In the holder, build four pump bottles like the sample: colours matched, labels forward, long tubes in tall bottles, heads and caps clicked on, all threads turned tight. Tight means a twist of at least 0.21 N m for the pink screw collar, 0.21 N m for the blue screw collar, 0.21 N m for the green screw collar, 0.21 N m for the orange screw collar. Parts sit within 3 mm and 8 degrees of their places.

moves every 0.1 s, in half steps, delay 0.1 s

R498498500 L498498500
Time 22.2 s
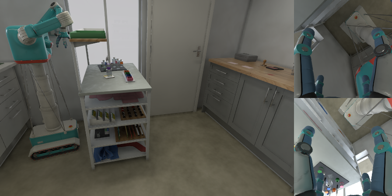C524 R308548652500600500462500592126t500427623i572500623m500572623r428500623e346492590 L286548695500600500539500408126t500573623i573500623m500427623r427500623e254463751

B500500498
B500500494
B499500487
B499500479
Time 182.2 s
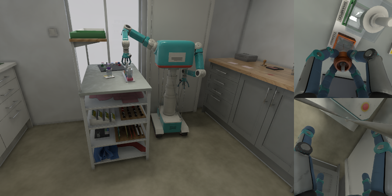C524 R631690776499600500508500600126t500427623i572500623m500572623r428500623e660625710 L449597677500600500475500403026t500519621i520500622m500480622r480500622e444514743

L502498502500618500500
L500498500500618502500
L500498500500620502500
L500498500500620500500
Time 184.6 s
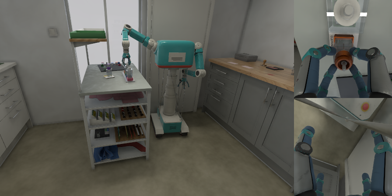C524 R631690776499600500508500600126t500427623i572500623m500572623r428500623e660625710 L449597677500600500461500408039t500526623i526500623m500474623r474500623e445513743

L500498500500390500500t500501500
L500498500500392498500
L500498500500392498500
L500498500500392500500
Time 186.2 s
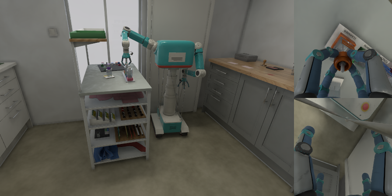C524 R631690776499600500508500600126t500427623i572500623m500572623r428500623e660625710 L449597677501600500600499506027t500520622i520500622m500479622r480500622e442519745

L500498500500584502500
L500498500500600502500
L500498500500608500500
L500498500500610500500
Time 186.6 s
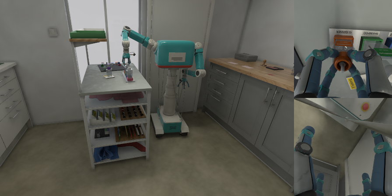C524 R631690776499600500508500600126t500427623i572500623m500572623r428500623e660625710 L449597677500600500583500445027t500520622i520500622m500479622r480500622e443518745

L500498500500610500500
L500498500500610500500
L500498500500610500500
L500498502500610500500
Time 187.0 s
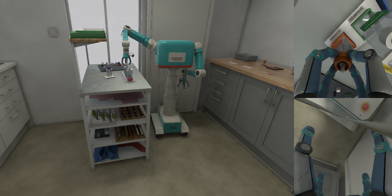C524 R631690776499600500508500600126t500427623i572500623m500572623r428500623e660625710 L449597677501600500517500401027t500520622i520500622m500479622r480500622e443516744

L500498502500608500500
L502500500502610500500e507484491
L502500500502610500500
L500498500500610500500
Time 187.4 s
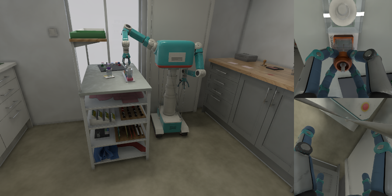C524 R631690776499600500508500600126t500427623i572500623m500572623r428500623e660625710 L449598677501600500439500420027t500520622i520500622m500479622r480500622e445513743

L500498500500610500500t500488494i482500491m500518490r519500490
L500498502502606500500t500490495i485500493m500516492r517500492
L502498500502594500500
L502498500500574502500
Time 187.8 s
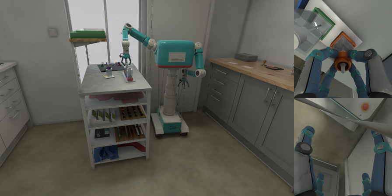C524 R631690776499600500508500600126t500427623i572500623m500572623r428500623e660625710 L449598677501600500401501487026t500520622i520500622m500480622r480500622e446511741

L500498500500544502500t500489495i483500492m500517491r518500491
L500498500500516500500t500487494i481500491m500519490r520500489
Lt500485493i479500489m500521488r523500487
Lt500484492i478500488m500522487r524500486
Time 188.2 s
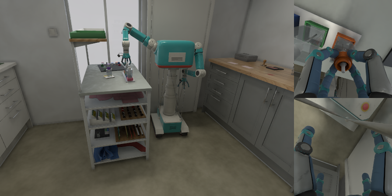C524 R631690776499600500508500600126t500427623i572500623m500572623r428500623e660625710 L449598677500600500401500513026t500520622i520500622m500480622r480500622e447509741

L502498500500506500500t500483491i475500486m500525485r526500484
L502498500500526500500t500481490i473500484m500527484r528500483
L502498500500542500500t500481489m500527483r528500482
L502498500500534498500
hold
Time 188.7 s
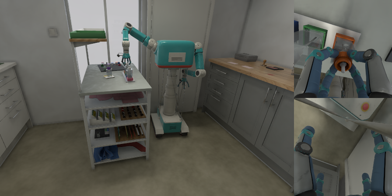C524 R631690776499600500508500600126t500427623i572500623m500572623r428500623e660625710 L449598677500600500404500528026t500519622i520500622m500480622r480500622e447509741

hold
L502498500500498500500t500485493i479500489m500522489r522500488
L502498500500496500500t500495498i492500497m500508497r508500497
L502498500500498500500t500501500i501500500m500499500r499500500
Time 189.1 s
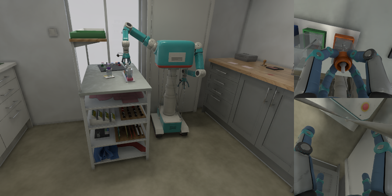C524 R631690776499600500508500600126t500427623i572500623m500572623r428500623e660625710 L449598677500600500405500532026t500519622i520500622m500480622r480500622e447509741

Lt500502500i502500500m500498500r498500500
L500498500t500503500i503500500m500497500r497500500
L500494500t500503500i503500500m500496500r497500500
L498472500500500500500t500508500i508500500m500493500r492500500
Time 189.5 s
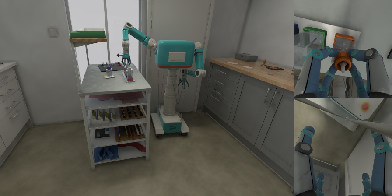C524 R631690776499600500508500600126t500427623i572500623m500572623r428500623e660625710 L449598677500600500405500531032t500523622i523500622m500477622r477500623e447509741

L496448502500494500500t500502501i502500501m500498501r499500501
L485436511500476500500t500493498i491500497m500509497r510500497
L470436521500456500500t500498501i498500501m500502501r502500501
L455450530500434500500t500495499i493500498m500507498r508500498
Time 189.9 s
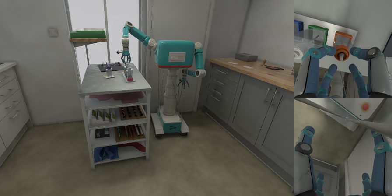C524 R631690776499600500508500600126t500427623i572500623m500572623r428500623e660625710 L447589678500600500403500523036t500525623i525500622m500475622r476500623e449506745

L448468535502418500500t500488495i484500493m500516493r517500492
L448490535502412500500t500501501i502500501m500498501r498500501
L449508533500410500500t500505502
L451520533500410500500
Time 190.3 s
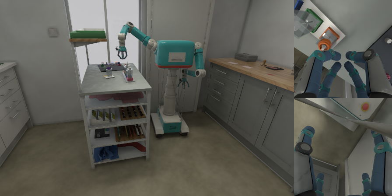C524 R631690776499600500508500600126t500427623i572500623m500572623r428500623e660625710 L437582685500600500405500468016t500516620i514500619m500486619r488500619e450507753

L453526534500410500500
L453530532500410500500
L455534530500410500500
L455536530500410500500r499500500
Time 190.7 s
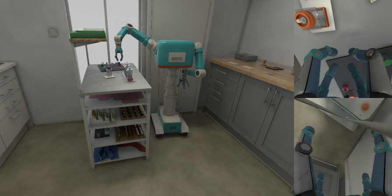C524 R631690776499600500508500600126t500427623i572500623m500572623r428500623e660625710 L426588692500600500445500416034t500524623i523500623m500477623r477500623e448512758

L455536532500408500500
L455538532500408500500
L455538532500410502500
L455538532500410502500
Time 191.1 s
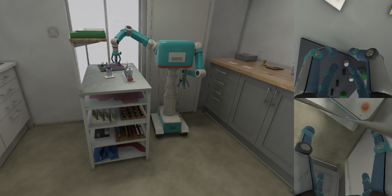C524 R631690776499600500508500600126t500427623i572500623m500572623r428500623e660625710 L417596699501600500510500400034t500524623i524500623m500476623r477500623e446518761

L455538532500410500500
L455540530500410500500
L457538528500414502500
L465530525500428502500
